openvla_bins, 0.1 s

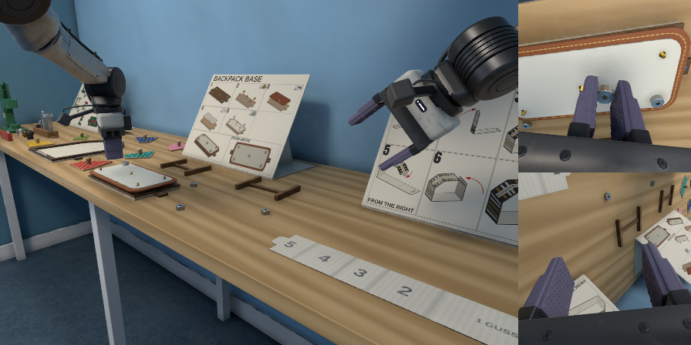R 175 -50 536, -60 50 63, -52 -84 17, 71. L -366 -49 896, 1 96 27, -46 -24 85, 17. Base. Camera 275, -1 -96 -27

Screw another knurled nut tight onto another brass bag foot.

128 128 128 128 128 128 191 116 130 136 128 118 124 24 128 128 128
